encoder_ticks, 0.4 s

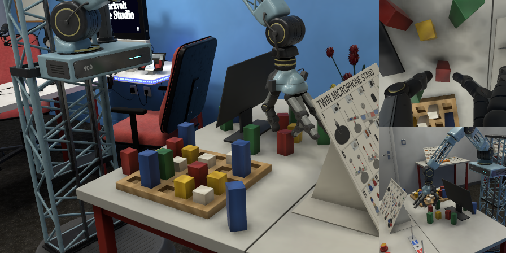R joints -31 52 -22 92 27 41 5, 760 201 883, 0 0 -100, 99 -15 0, 48, tips 0 -37 175, 30 125 157, 0 34 178, -30 125 157. Torso joints 569. Camera 1394 -863 1302, -66 68 -31, 73 67 -7
1696,2643,1800,3095,2351,2516,2106,48,0,-37,175,30,125,157,0,34,178,-30,125,157,569

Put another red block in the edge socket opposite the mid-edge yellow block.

1700,2652,1805,3094,2354,2505,2103,35,0,-30,175,30,125,157,0,28,178,-30,125,157,569
